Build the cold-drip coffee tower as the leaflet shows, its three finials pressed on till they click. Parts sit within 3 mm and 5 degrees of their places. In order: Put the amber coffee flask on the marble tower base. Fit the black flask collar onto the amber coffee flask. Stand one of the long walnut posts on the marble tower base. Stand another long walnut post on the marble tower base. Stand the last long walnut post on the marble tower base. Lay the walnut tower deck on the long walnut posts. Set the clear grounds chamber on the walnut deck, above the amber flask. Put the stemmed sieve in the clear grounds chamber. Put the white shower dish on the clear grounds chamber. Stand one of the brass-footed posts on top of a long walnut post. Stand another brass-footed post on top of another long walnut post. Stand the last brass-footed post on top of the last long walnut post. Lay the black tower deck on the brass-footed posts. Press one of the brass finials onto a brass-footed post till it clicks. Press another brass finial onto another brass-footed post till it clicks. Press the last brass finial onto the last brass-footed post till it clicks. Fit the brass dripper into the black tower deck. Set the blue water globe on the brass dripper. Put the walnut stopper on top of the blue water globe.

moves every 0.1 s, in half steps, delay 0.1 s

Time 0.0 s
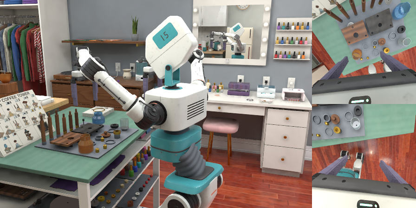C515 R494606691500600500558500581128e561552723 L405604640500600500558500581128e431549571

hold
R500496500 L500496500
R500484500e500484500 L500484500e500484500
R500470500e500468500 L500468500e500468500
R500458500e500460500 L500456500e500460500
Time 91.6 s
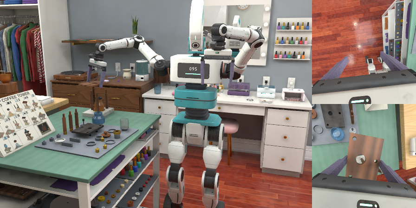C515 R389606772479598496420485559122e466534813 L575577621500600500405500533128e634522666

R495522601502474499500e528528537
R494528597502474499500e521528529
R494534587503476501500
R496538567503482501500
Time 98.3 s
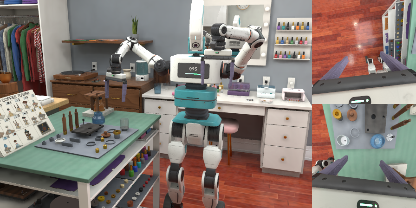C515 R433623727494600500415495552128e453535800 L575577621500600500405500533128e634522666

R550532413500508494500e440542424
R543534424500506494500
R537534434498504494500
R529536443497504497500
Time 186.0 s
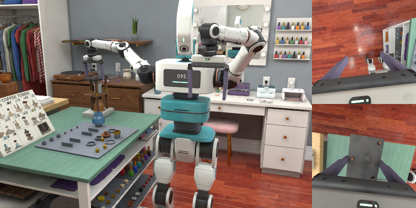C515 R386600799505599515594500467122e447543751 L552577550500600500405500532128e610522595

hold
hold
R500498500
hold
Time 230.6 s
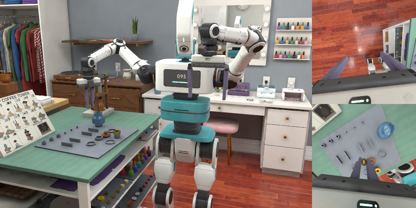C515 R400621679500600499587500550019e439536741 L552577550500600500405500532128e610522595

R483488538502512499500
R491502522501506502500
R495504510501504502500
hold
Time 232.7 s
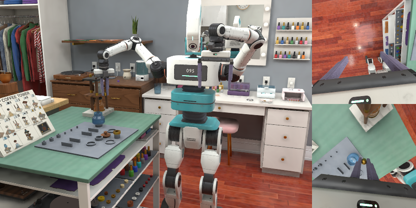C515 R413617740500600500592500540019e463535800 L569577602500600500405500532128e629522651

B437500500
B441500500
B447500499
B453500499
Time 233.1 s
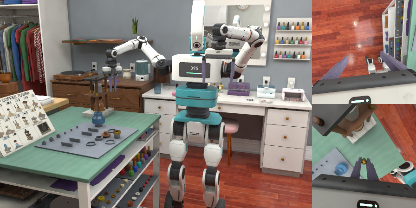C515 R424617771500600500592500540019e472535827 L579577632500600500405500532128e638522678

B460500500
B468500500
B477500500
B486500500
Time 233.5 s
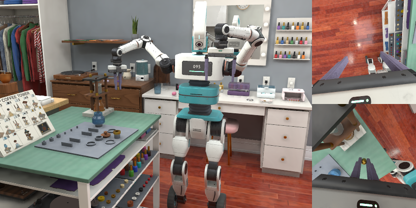C515 R430617789500600500592500539019e478535844 L585577650500600500405500533128e644522695

B494500501
B496500507
B493500520
L503500501 B487500535
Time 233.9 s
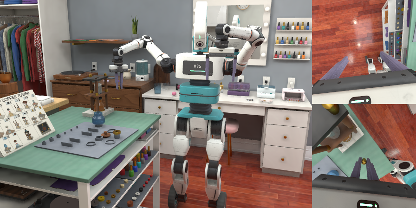C515 R431617791500600500592500540019e479535847 L587577653500600500405500532128e646522699

R502498499 B481499548
B477499557
L501498502 B475499565
R500500500 B473498570
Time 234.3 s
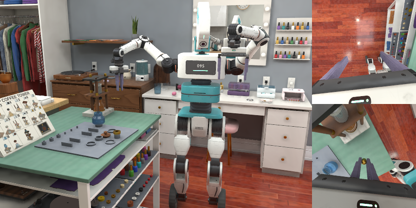C515 R434617777500600500585500552019e473535840 L608577663500600500402500518128e659522716

L503500501 B472498571
R500500500 B473498569
B475499565
B478499557
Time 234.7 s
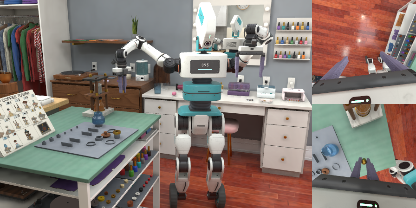C515 R442617758500600500572500570019e467535827 L637577684500600500400500497128e676522747

L499500498 B482499547
R498500501 B487499535
L497500497 B492500522
R498502501
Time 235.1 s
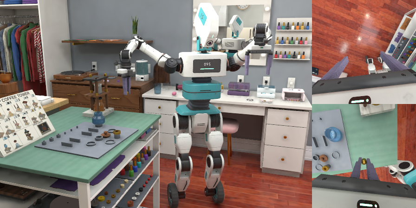C515 R450617745500600500560500580019e464535817 L654577702500600500402499482128e682522770

L499502498
R500500500
hold
hold
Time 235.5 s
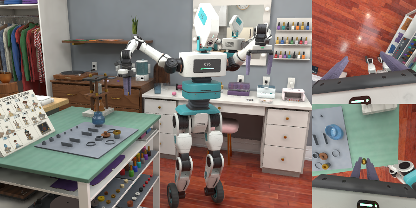C515 R451617744500600500559500580019e464535817 L655577703500600500402500480128e683522772

L500500500
hold
hold
R498498501
R495484504500498500500e496512508
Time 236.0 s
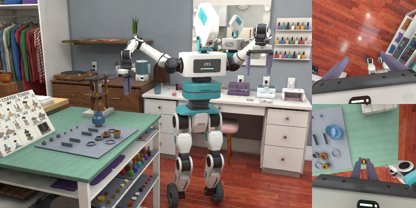C515 R451617744500600500559500581019e464535817 L655577703500600500402500480128e683522772

R486468509500496500500e493522517
R465454523500490500500e503512520
R445448536500486500500e513494519
R430448543500482500500
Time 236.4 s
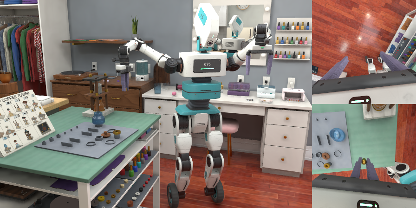C515 R445609748500600500555500584019e464538820 L655577703500600500402500480128e683522772

R423452548500480500500
R420456551503478501500
R420458551503478501500
R418462550501478502500
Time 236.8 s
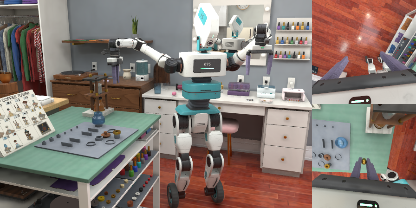C515 R428599758501600500541500591019e465538823 L655577703500600500402500480128e683522772

R417466552501478502500
R417468552501478502500
R415472553501476502500
R418476550503478503500
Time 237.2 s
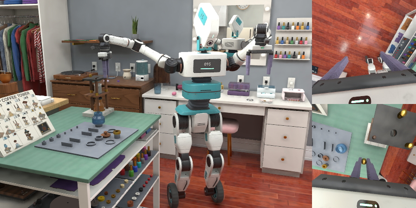C515 R409591770501600499524501597019e463540821 L655577703500600500402500480128e683522772

R423482546503480503500
R437492537503482503500
R451500530501486504500
R470508517
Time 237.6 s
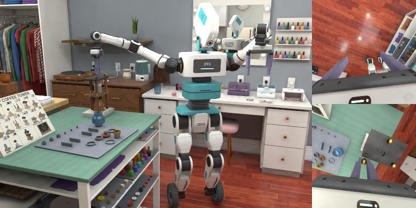C515 R394588779501600500510500600019e459542812 L655577703500600500402500480128e683522772

R487512506501498502500
R496508501
hold
hold
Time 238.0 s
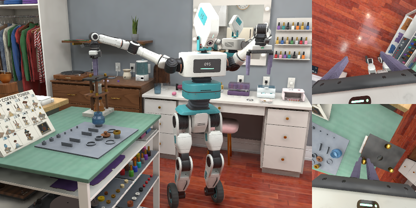C515 R391590781500600500508500600019e457543810 L655577703500600500402500480128e683522772

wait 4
R501500497
hold
hold
hold
R500508500
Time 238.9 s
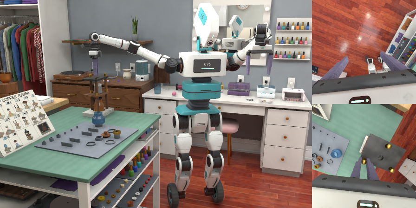C515 R392590780500600500508500600019e457543810 L655577703500600500402500480128e683522772

R500518500
R500518500
R500512500
R500510500
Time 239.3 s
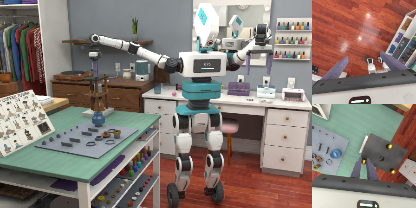C515 R391593780500600500508500600019e457545812 L655577703500600500402500480128e683522772

R500512500
R500514500
R500512500
R500508500
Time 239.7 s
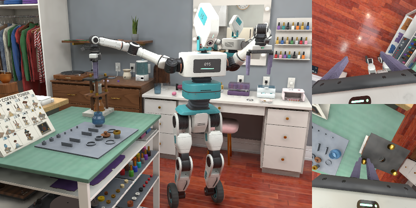C515 R391595780500600500508500600019e457546813 L655577703500600500402500480128e683522772

hold
R500502500
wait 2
R500506500
R500510500
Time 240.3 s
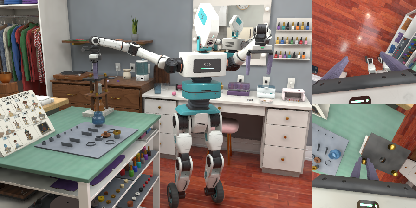C515 R391596780500600500508500600019e457546813 L655577703500600500402500480128e683522772

R500514500
R500518500
R499524498
R497526499
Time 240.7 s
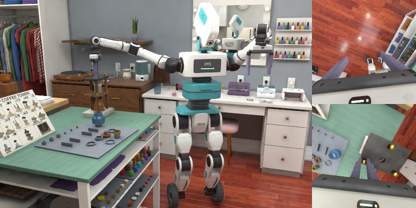C515 R392596781499600499508501600019e457547814 L655577703500600500402500480128e683522772

R497526499501498497500
hold
R497528497
R497526497
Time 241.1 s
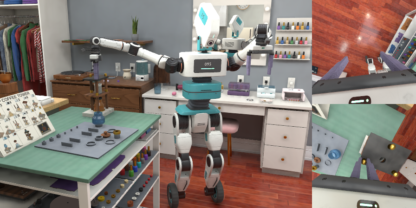C515 R392597781499600500508500600019e457547814 L656577703499600500402499480128e683522772

R497518497
R495510498
R497502499
R499496498
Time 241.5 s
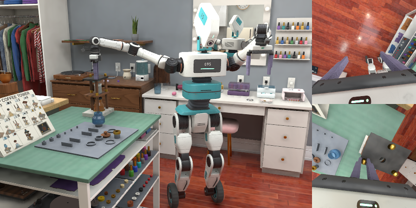C515 R392597781500600500508500600019e457547813 L655577703500600500402500480128e683522772

R500492500
R500488500
hold
hold
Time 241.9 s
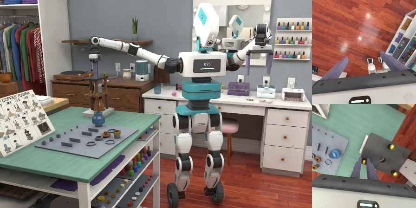C515 R391596780501600499507501600019e457546813 L655577703500600500402500480128e683522772

hold
hold
hold
R500502500e504492499
R500508500
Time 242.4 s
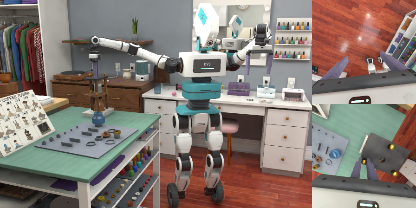C515 R391596780501600499507501600019e457546813 L655577703500600500402500480128e683522772

R502506499
hold
R501500502
hold
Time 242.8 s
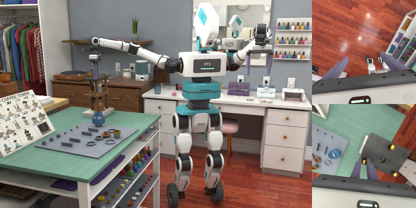C515 R392597780500600500507500600019e457546813 L655577703500600500402500480128e683522772

R500500500500500500511
hold
hold
hold
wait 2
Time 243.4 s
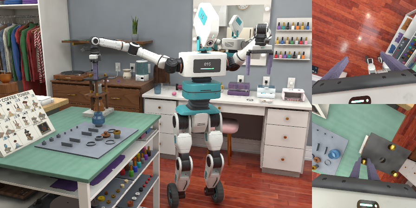C515 R391597780500600500507500600022e457546813 L655577703500600500402500480128e683522772

hold
hold
R500484500
R500468500
R502466499
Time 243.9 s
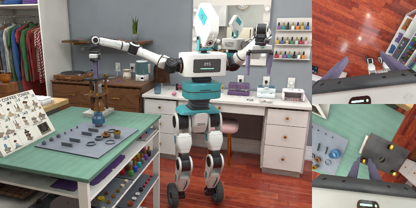C515 R391595780500600500507500600030e457545812 L655577703500600500402500480128e683522772

R500476500
R500488500
hold
hold
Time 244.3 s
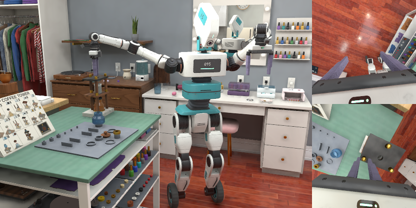C515 R392590780500600500507500600030e457543810 L655577703500600500402500480128e683522772

R499486492500500500536
R498472477501496502500
R499478449500490506500
R498490422501486508500
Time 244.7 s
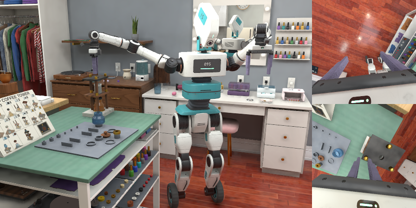C515 R391586777499600500505500600030e457542807 L655577703500600500402500480128e683522772

R501502404501484510500
R504514397499484511500
R510522399498482511500e498498475
R514526400498482511500
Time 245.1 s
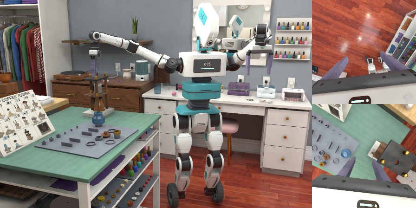C515 R392587755491600500493499600066e456541799 L655577703500600500402500480128e683522772

R519528402497482510500
R521532402497482510500
R525536402495484510500
R529536405495484510500
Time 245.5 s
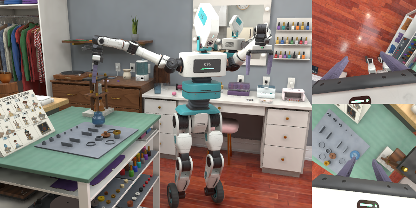C515 R397594734484599498479499598066e455542793 L655577703500600500402500480128e683522772

R532536409495484510500e496508472
R536540409497484510500e498508469
R541542412496482508500e495514468
R540542414494482508500e495518468
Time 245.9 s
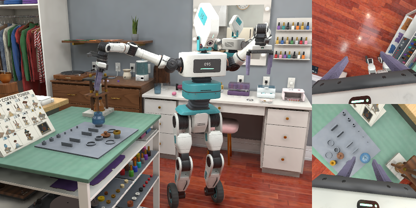C515 R405603713477597493467499595066e455544786 L655577703500600500402500480128e683522772

R543544417494484508500
R548546418494486508500
R551548421494484508500
R552550423494484508500
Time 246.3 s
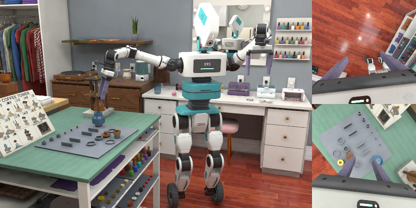C515 R415613695472595487456499590066e454549778 L655577703500600500402500480128e683522772

R553552427494486508500e505516460
R554556430494486508500e510506461
R553558433494486506500e514500455
R552562437494486506500
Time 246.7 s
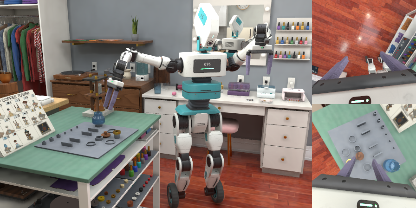C515 R427626679468593480447499585066e455553768 L655577703500600500402500480128e683522772

R551568446494486506500
R546568455495488504500
R533562467496492501500
R521554480496494501500
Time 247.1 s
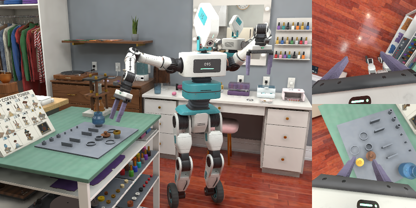C515 R438641669466591475439499580066e460552757 L655577703500600500402500480128e683522772

R509538490
R503524497
hold
hold
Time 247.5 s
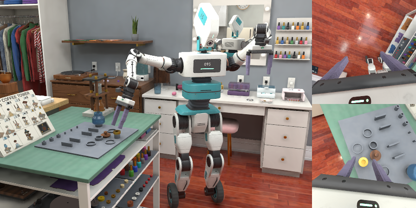C515 R440648667466590473438500578066e462554752 L655577703500600500402500480128e683522772

hold
hold
hold
R498514501
R497526499
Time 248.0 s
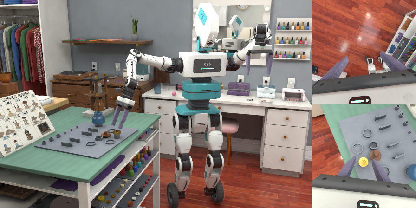C515 R440648667466590473438500578066e462554752 L655577703500600500402500480128e683522772

R497530499
R499528498
R500522500
R502516499
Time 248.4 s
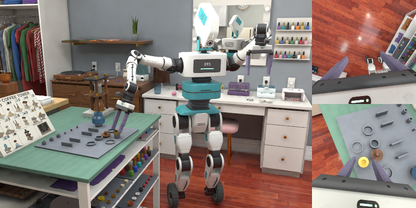C515 R440655667466590473438500578066e463556750 L655577703500600500402500480128e683522772

hold
hold
hold
R498500501500500500467
hold
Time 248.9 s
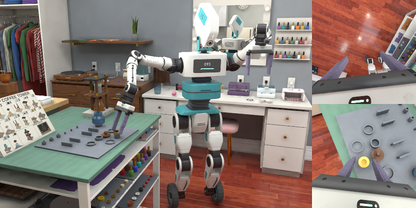C515 R440656666466590473438500578066e463556749 L655577703500600500402500480128e683522772

hold
hold
hold
hold
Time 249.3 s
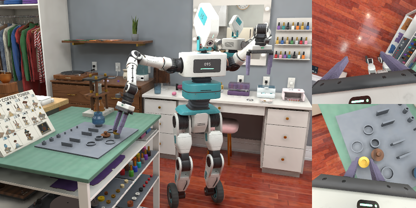C515 R440656666466590473438500578042e463556749 L655577703500600500402500480128e683522772

hold
hold
R500488500500500500492
R500472500
R500462500
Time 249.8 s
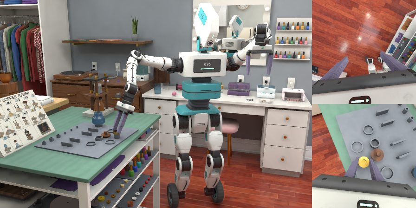C515 R440656666466590473438500578041e463556749 L655577703500600500402500480128e683522772

R501458502500502500500
R495452510500506500500
R490442525500510500500
R480436547500518500500
